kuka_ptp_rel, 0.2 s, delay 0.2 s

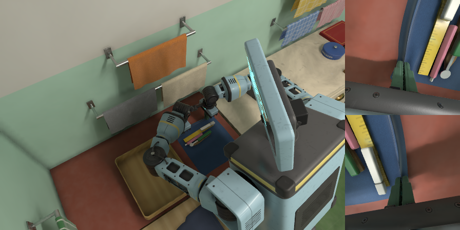R joints 94 25 -91 90 74 -82 -18, 497 -96 25, 0 0 -100, 100 -9 0, 2. L joints 93 20 -88 83 -106 84 -31, 516 78 26, -1 0 -100, -100 8 1, 2. Torso joints 445. Base. Camera -16 511 1220, 45 -32 -83, -61 -79 -3

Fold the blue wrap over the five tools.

R: PTP_REL {A1 0.58, A2 0.61, A3 0.41, A4 2.09, A5 0.41, A6 -1.00, A7 1.29}
R: GRIP(5.6)
L: PTP_REL {A1 0.63, A2 1.06, A3 0.41, A4 2.52, A5 0.50, A6 1.04, A7 1.26}
L: GRIP(0.0)
